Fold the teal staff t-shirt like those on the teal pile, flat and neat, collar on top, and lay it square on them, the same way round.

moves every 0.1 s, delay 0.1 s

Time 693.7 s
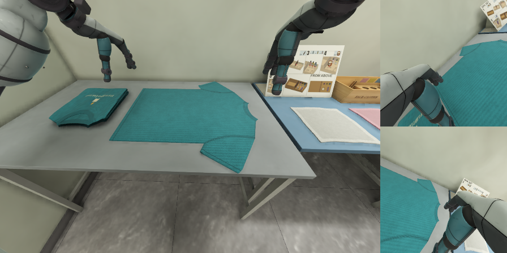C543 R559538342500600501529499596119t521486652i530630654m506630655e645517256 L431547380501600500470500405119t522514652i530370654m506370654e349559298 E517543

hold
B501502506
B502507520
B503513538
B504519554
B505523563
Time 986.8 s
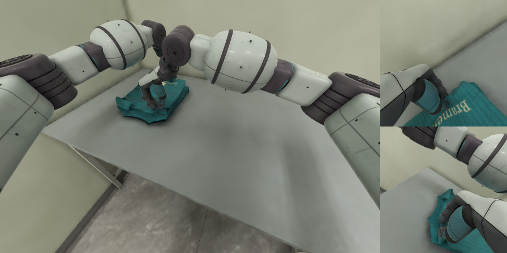C546 R463581360500600500409500542012t521541653i530574654m506574654e595549319 L475588438495599486462485409000t521456654i529437655m506436654e405540325 E502546

L502500505
hold
hold
hold
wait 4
R500501503500496502500t500498500i500503500m500502500
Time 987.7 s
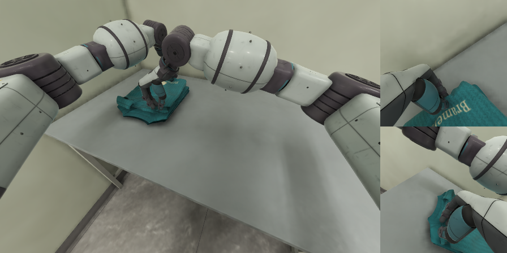C546 R463581360500600500409500542012t521541653i530574654m506574654e595549319 L475588439495599487462486409000t521456654i529437655m506436654e407540326 E502546

R501501505501492504500t500494500i500506500m500506500
R501502507501490505500t500491500i500509500m500509500
R501502507501489506500t500490500i500510500m500510500
R501502508501488506500t500489500i500511500m500511500
R501504507501487507500t500490500i500510500m500510500
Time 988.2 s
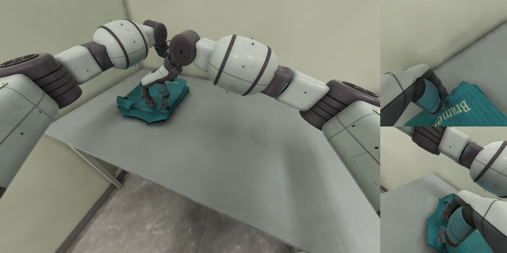C546 R463582363492600501404492525037t521530653i530587654m506587654e597555318 L475588439495599487462486409000t521456654i529437655m506436654e407540326 E502546

R501504507502486508500
R501505507502485508500
R501504506501487506500e498514498
R500505504501490505500e497510499
R500505503
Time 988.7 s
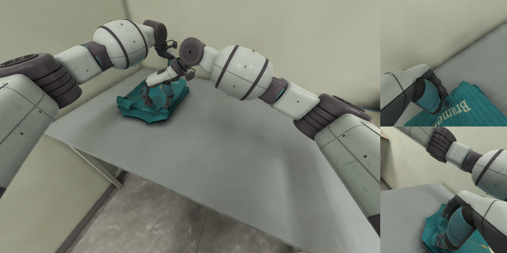C546 R463584366480598500402480502050t521523653i530593654m506593654e596563316 L475588439495599487462486409000t521456654i529437655m506436654e407540326 E502546

R500506502
R500506501
R499506501
R500505501
R500505501
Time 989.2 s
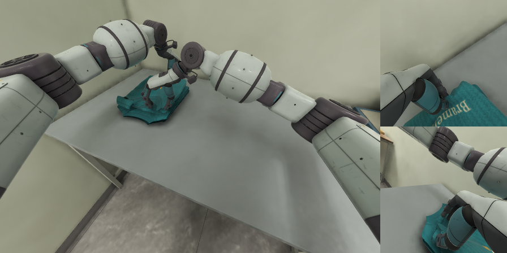C546 R463587367479598500402479501050t521523653i530593654m506593654e596565316 L475588439495599487462486409000t521456654i529437655m506436654e407540326 E502546

R500505501
R500505500
hold
hold
hold
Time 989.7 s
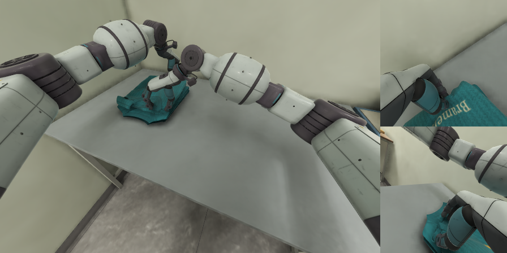C546 R463588367479598500402479501050t521523653i530593654m506593654e596566316 L475588439495599487462486409000t521456654i529437655m506436654e407540326 E502546

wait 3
R500501500
R500502500
R500502500
R500502500
R500503500
hold
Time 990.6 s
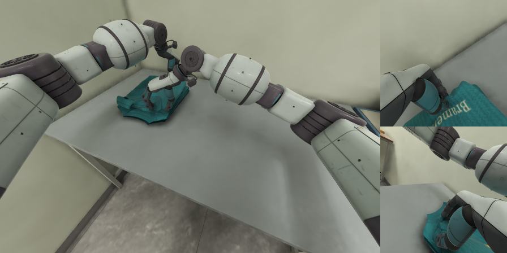C546 R463589367479598501402479501050t521523653i530593654m506593654e596567316 L475588439495599487462486409000t521456654i529437655m506436654e407540326 E502546

Rt501499501
hold
hold
R500503500
hold
hold
R499502500t501498500
hold
Rt501498500
L500500501
Rt501498500
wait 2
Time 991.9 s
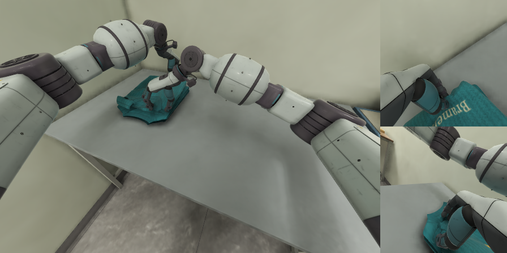C546 R463589367479598501402479501050t521523653i530593654m506593654e596567316 L475588439495599487462486409000t521456654i529437655m506436654e407540326 E502546

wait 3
Rt502498500 L500501501
L500501503
L501500504
Rt502499501 L502500504
R501502500 L502500504
L501500504501500500500
L501500505
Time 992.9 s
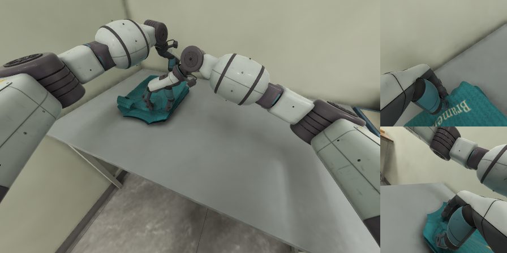C546 R463589367479598501402479501050t522523653i530593654m506593654e596567316 L476588441495599487462486409000t521456654i529437655m506436654e409540327 E502546

L501500505
L501501505
Rt501498500 L502501505
L502500505
L501500504
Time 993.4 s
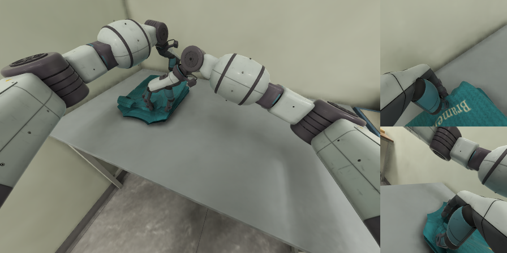C546 R463589367479598501402479501050t522523653i530593654m506593654e596567316 L476588443495599487462486409000t521456654i529437655m506436654e412540328 E502546

L500500504
Rt501497500 L500500503
L501500503
hold
hold
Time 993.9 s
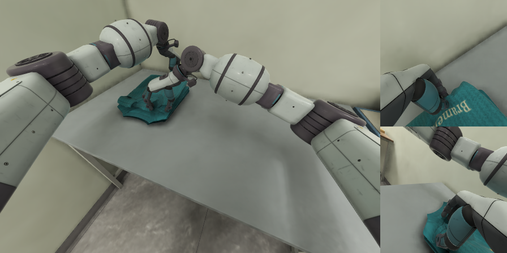C546 R463589367479598501402479501050t522523653i530593654m506593654e596567316 L476588445495599487462486409000t521456654i529437655m506436654e414540328 E502546

Rt501498501
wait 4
R499503500
R499502499
R498502497
R498502496t501498500
R498502496
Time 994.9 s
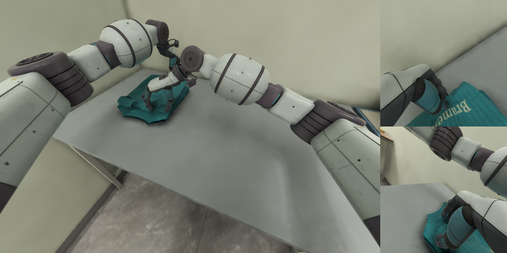C546 R463589366479598501402479501051t520522654i530593654m506593654e596567316 L476588445495599487462486409000t521456654i529437655m506436654e414540328 E502546

R498502496
R498502497499500500500
R498502497t503501500
R498502497
R498502496
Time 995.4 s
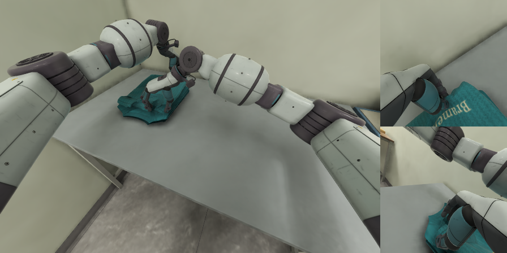C546 R462589365480598500402480501052t520521653i530593654m506593654e595567316 L476588445495599487462486409000t521456654i529437655m506436654e414540328 E502546

R498502496t503501500
R498502496t503501500
R498502497t504501500
R498502497t503501500
R497502496t503501500
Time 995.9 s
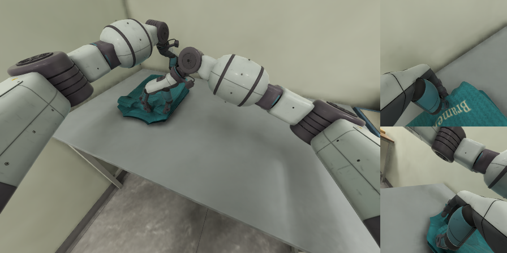C546 R461589363480598500402480501051t521522653i530593654m506593654e595567316 L476588445495599487462486409000t521456654i529437655m506436654e414540328 E502546

R497502496t503501500
R498502497
Rt503501500
hold
hold
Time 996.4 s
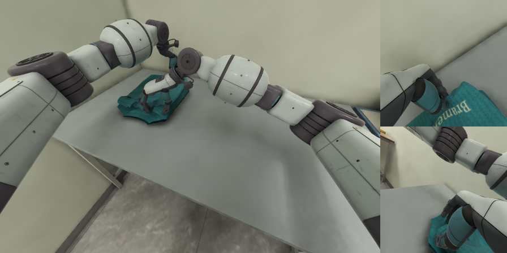C546 R461589362480598500402480501050t522523653i530593654m506593654e595567316 L476588445495599487462486409000t521456654i529437655m506436654e414540328 E502546

hold
Rt502501500
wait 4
L500501500t503481494i500510496m500504498
Lt502491496i500500498m499495499
Rt502500500 L500501499t501506499i501484501m499486500
L500501499t501514500i500481501m500482500
Rt502500501 Lt500516501i500482500m500484501
L499502500t500509500i500491499
hold
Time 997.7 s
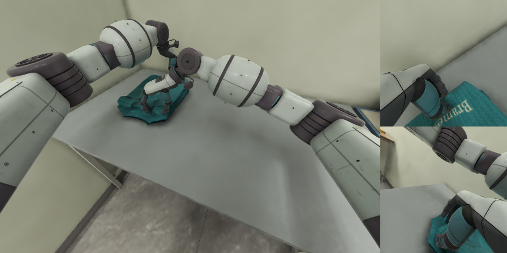C546 R461589362480598500402480501050t522523653i530593654m506593654e595567316 L477589444495599487462486409029t521467653i530418655m506418654e413540328 E502546

L499502499
Rt501500500 L500501499
hold
hold
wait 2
R499498499500501500500t500504500i500497500m500497500 L499494500t500503501i500497500m500497500e499493500
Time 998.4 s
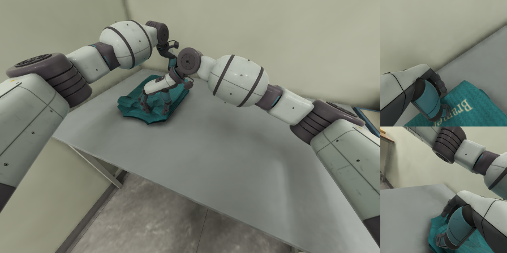C546 R461589362480598500402480501050t521523654i530593654m506593654e595567316 L476589444495599487462486409035t522470653i530414654m506414655e413540328 E502546

R500495499500502500500t500505500i500496500m500495500 L499488500
R500492499500503499500i500496500 L499484499i500498500
R501491500500504499500t500506499i500497500m500499500 L499485498
R501491500500504499500t500501499i500499500m500499500 L498485498
R502491500500504499500t500499500 L496485498
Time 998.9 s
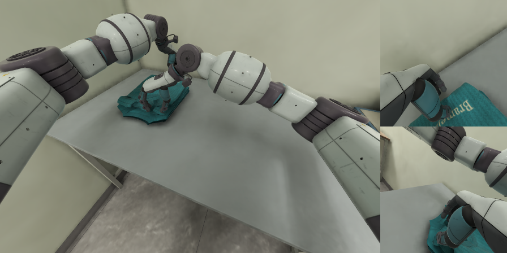C546 R461586361481598501402481506038t522530653i530588654m506589654e596564316 L476582443495599487462486409041t521473654i530412654m506412655e412536328 E502546

R502491499500503499500 L496486498
R502491499500503498500 L496486497500501500500
R501491500499504498500 L495486496
R502490500499505498500 L492486494501500500500
R503490501500506498500 L486486490502500499500
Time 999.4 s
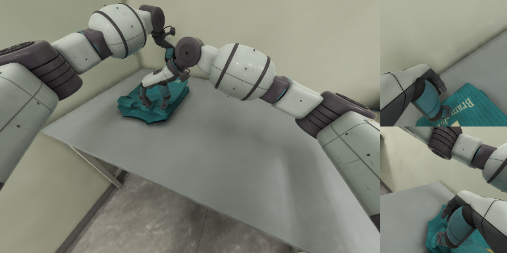C546 R462581361484599501402484512040t521528653i530588654m506588654e597561317 L473576442495599488461486409041t521473654i530412654m506412655e410534327 E502546

R504490502500507497500 L479486485502500499500e466495486
R504489504499507497500 L472486480502500498500e459495483
R505489505499507497500 L469487478502500498500
R506490506499507497500 L467491477502500499500
R506491507500507497500 L468493477502500499500
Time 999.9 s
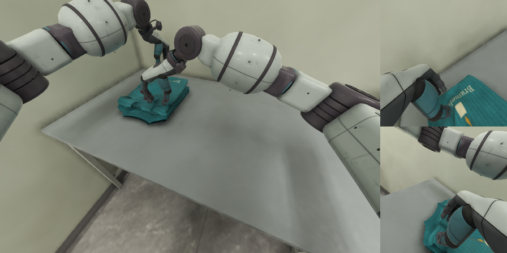C546 R465576363490599502404489525040t521528653i530588654m506588654e598554317 L460568432497600493461492408041t521473654i530412654m506412655e389532318 E502546

R507490509500507497500e502484501 L469496477502500499500
R508491510499508497500 L470497477502500499500
R509491512499508497500 L471497477502500499500
R510493513498508497500 L471498477501500498500
R510493515499508496500 L471498478501500498500e470501476
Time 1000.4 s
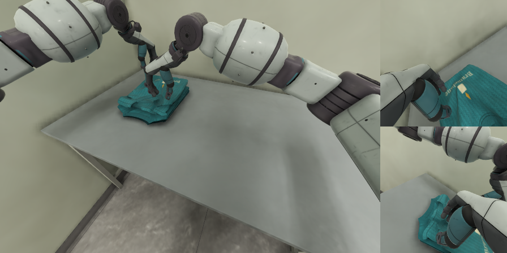C546 R469571369495600501408495539040t521528653i530588654m506588654e599547318 L444567421499600498461497408041t521473654i530412654m506412655e370535306 E502546

R509494516499508496500 L473499479501500499500e471500474
R508496516499507497500 L476499479502500499500
R508496517499507498500 L479500480
R507497517500506499500 L481501482
R507497516500506500500 L483501483
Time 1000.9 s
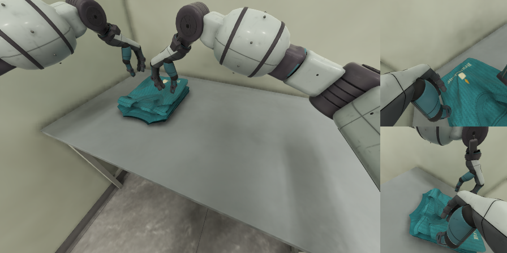C546 R474569377499600500413500550040t521528653i530588654m506588654e597543319 L432566410500600501461501408041t521473654i530412654m506412655e357536294 E502546

R507499515500505500500 L484501484
R507498515500505500500e500495500 L486501485
R506499515501505500500e500495500 L487501485
R506499516501505500500e500495500 L487502486
R506500515500505499500 L488502486
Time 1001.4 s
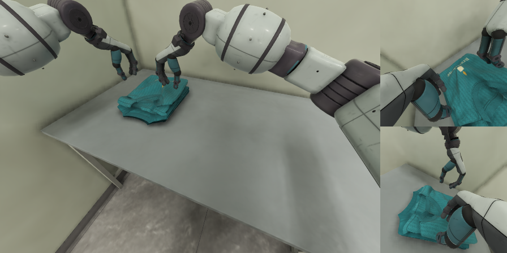C546 R477568385499600500418499558040t521528653i530588654m506588654e597542319 L425567403500600500461500408041t521473654i530412654m506412655e350537286 E502546

R506499514500504499500 L490502488
R504500509500503500500 L494501492
L498501497
hold
hold
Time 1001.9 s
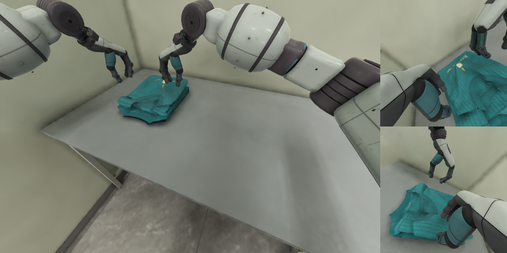C546 R479568389499600499421500561040t521528653i530588654m506588654e597541319 L422568399500600500461500408041t521473654i530412654m506412655e348537282 E502546

R498503496501499500500t500502500i500499500m500499500 L502502495499500501500
R495506492501497500500t500505500i500496500m500495500 L503504490498500501500
R494508490500496499500t500509500i500492500m500492500 L505505486497500501500
R494509490500496499500t500510500i500490500m500490500 L505505485496500501500
R493511488500496500500t500502500i500499500m500499500 L506507485495500502500e498496497
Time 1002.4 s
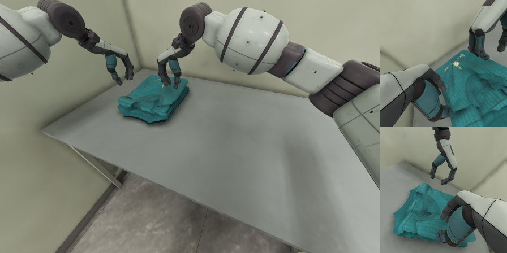C546 R477571385500600500418500558024t521536653i530580654m506580654e597543319 L423569394499600496461496408041t521473654i530412654m506412655e347537281 E502546

R493513487500495500500t501509498i500495499m500497499 L506508484495500502500
R493513488500494500500t500501500i500498500m500498500 L507509484495500502500
R493514489500494500500t500503500i500496500m500496500 L506511486494500502500
R493515490500495500500i501500500m500501500 L505513489494500502500
R495516492500496500500t501511497i500494498m500497499 L504513493495500502500
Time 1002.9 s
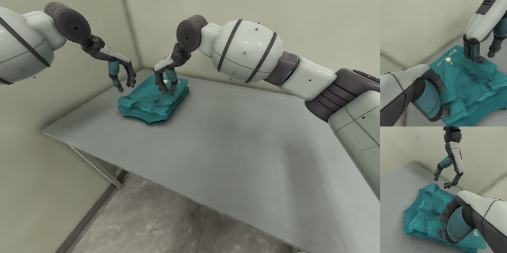C546 R473577380500600501414500550016t522540653i530577654m506577654e597547319 L426574387495599488462487409041t521473654i530412654m506412655e347537281 E502546

R497516494t499500500i500499500m500498500 L504514495496500502500
R497515496t500504499i500497500m500498500e502505499 L504514496497500502500
R498514497t499495502i500503502m500501501 L503515497497500501500
R498512497t500499500i500501500m500500501 L502514498
R499512497t500504499i500497499m500498500 L501513499498500501500
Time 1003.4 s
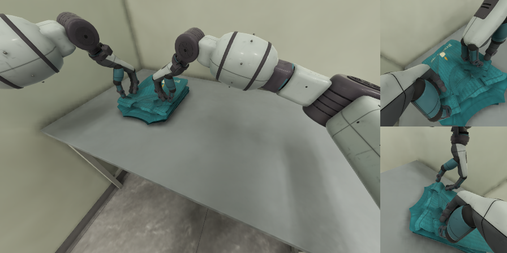C546 R471585377500600501412500548013t521543653i530575655m506576654e597551318 L428582384493598482462480410041t521473654i530412654m506412655e348539283 E502546

R499511498t501507498i500495498m500497499 L501511499498500501500
R500509500t500504499i500497499 L501510500e502499503
R500507500t500501500 L500509500499500500500
R500504500t500498501i500502501m500501500 L500505500
Rt500497501 L500502500
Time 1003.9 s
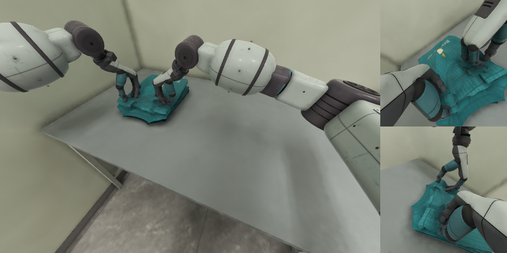C546 R471589376500600501412500548005t522547652i530572653m506573653e597553318 L428586383492597479462478410041t521473654i530412654m506412655e349539283 E502546

Rt500497501i500502501
R500501500m500500501
Rt500498501
hold
hold
R500501500
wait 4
R499501499 L498500499
R499501497 L497500498
R498501496 L496500497
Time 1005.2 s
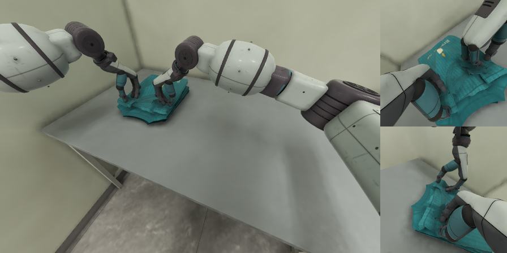C546 R471589376500600501412500548009t522544653i530573654m506573654e597553318 L428586383492598480462478410041t521473654i530412654m506412655e348539283 E502546

R498501495 L496501497
R497501495 L496500496
R497501495 L495500496
R497501494 L495500496
R497501493 L495501495
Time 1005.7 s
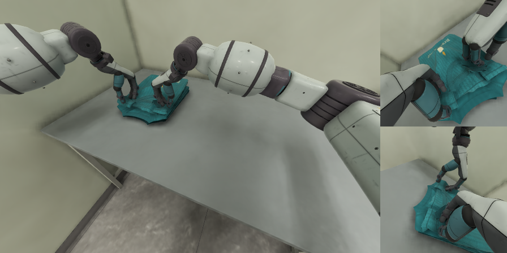C546 R470589374500600501412500548009t522544653i530573654m506573654e597553318 L425586381492598480462478410041t521473654i530412654m506412655e347539280 E502546

R497501493 L494500495
R497501494499500500500 L493500495
R497501494 L494500495
R497501494 L495500495499500501500
R497501494e500497500 L495500496
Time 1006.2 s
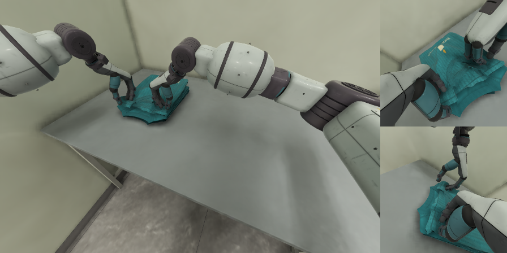C546 R469589371500600500412500548009t522544653i530573654m506573654e597554318 L423586379492598480462478410041t521473654i530412654m506412655e345539278 E502546

R498501494 L495500496
R498500494 L495500496
R498501495 L495500496
R498501496 L496500497
R498501497 L497500498
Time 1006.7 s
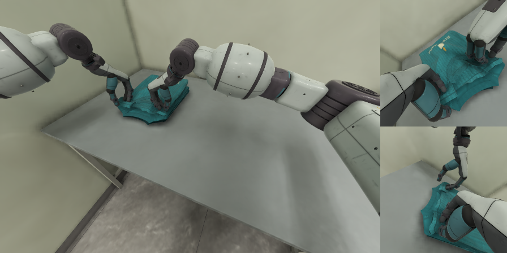C546 R467590368500600500412500548009t522544653i530574654m506573654e597553318 L420587377491597479462477410041t521473654i530412654m506412655e343539275 E502546

hold
L499500499
R500501499
hold
hold
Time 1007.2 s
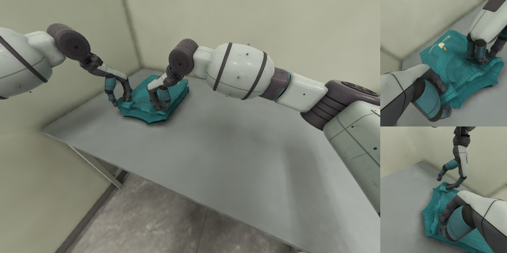C546 R467590367500600500412500548009t522544653i530574654m506573654e597553318 L419587376491597479462477410041t521473654i530411654m506412655e343539275 E502546

hold
hold
hold
Li500501501
hold
hold
hold
Li500501499
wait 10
Li499500500
hold
hold
hold
hold
hold
Li501501500
hold
hold
Li500501499
hold
hold
hold
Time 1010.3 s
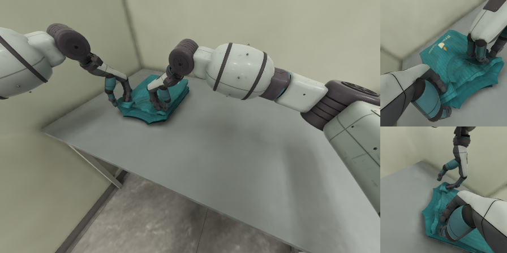C546 R467590367500600500412500548009t522544653i530574654m506573654e597553318 L419587376491597479462477410041t521473654i530412655m506412655e343539275 E502546

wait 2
Li500500501
R500500500t500499500i500501500
R500497500t500491501i500509501m500509501 L500497500
R499493500t500478501i500521501m500522501 L500494500
R499491500t500472500i500526500m500527500 L501492500
R499490501t500479499i500520499m500521499 L501493500
R499490502m500510499 L501493500
R498491502i500503500m500503500 L501494501
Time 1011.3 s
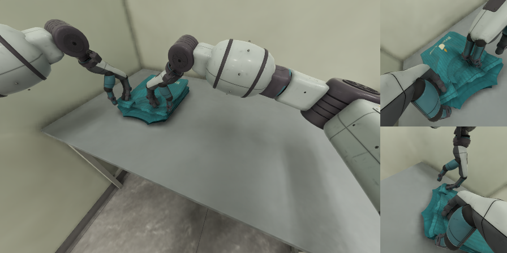C546 R467587367500600500412500548063t522517654i530600655m506600654e596552318 L419584376491597479462477410041t521473654i530412655m506412655e343539275 E502546

R498492502t500498500 L501494501501500499500
R498493503 L501496501
R498495503 L501497500
R497497504499499499500 L502498502
R497498508 L505499506
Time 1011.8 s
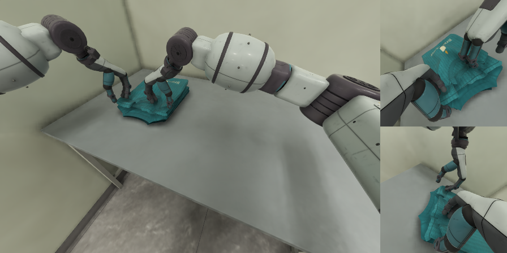C546 R466583368500600500412500548070t521512653i530603655m506603654e595550319 L420581377492598480462478410041t521473654i530412655m506412655e343538275 E502546

R496497513499499499500 L508500510
R495498517500499499500e488493505 L510501513
R494498518500498499500 L510500515
R495498517 L510500514
R496499515500499500500 L508500512e508498511
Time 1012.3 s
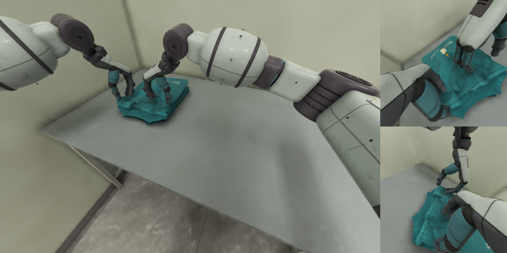C546 R463582375502600499411502546070t521512653i530603655m506603654e589548321 L424581382492598479462478410041t521473654i530412655m506412655e347538281 E502546

R497500510500499500500 L506501508e505496507
R498501506 L503501504e503498504
R499504503 L501504501
R499506503 L501504501
R499509502 L501507501
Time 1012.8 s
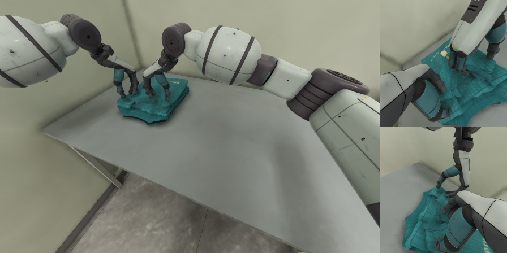C546 R462583380502600498410503544070t521512653i530603655m506603654e586548323 L427582386492598480462478410041t521473654i530412655m506412655e349538284 E502546

R499509502 L502507501
R500510501 L501508501
R500511501 L501508501
R500511501 L500508500
R500510500 L500507500
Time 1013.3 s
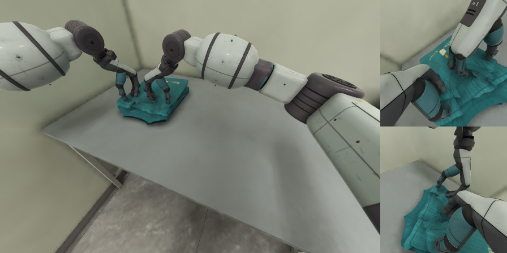C546 R462588381502600498411503545070t521512653i530603655m506603654e585551322 L427586386492598480462478410041t521473654i530412655m506412655e350540285 E502546

R500506500 L500505500
hold
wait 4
R500501500
Rt500501500 L500501500
hold
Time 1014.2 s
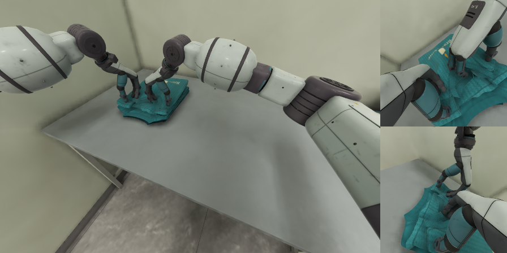C546 R462590381502600498411503545070t521512653i530603655m506603654e586552322 L427588386492598480462478410041t521473654i530412655m506412655e350540284 E502546

R500501500 L500502500
hold
L500502499
R500501500
L499501500
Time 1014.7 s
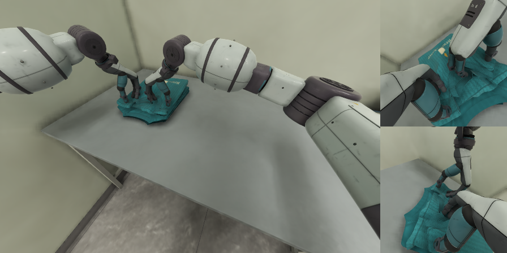C546 R462590381502600498411503545070t521513653i530603655m506603654e586553322 L427589386492598480462478410041t521473654i530412655m506412655e349541284 E502546

R499501499 L498500499
R498501497 L496501497
R497501495 L495500496i500499500
R497501495 L495500496m501500500
R497501496 L495500496
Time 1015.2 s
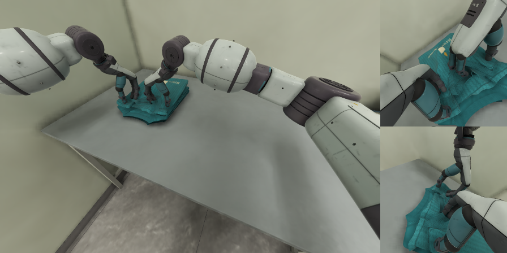C546 R461590379502600499411503545070t521513653i530603655m506603654e585553322 L426588385492598480462478410041t521473654i530411655m506412655e348541283 E502546

R498501496 L496501496
R498501495t501500500 L496500496i500500499
R497501495 L496500496i500501499
R497501495 L495500496
R497501496 L495500497m499500500
